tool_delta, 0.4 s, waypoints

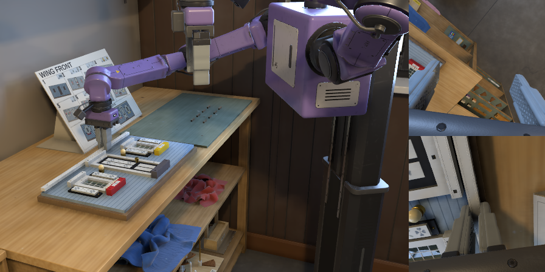R -321 554 1311, 0 100 0, -93 0 37, 12. L -15 204 846, 0 100 0, 15 0 -99, 94. Base. Camera 600, 0 37 93, 100 1 0

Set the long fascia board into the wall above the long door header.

R500500505500500500488 L500500500
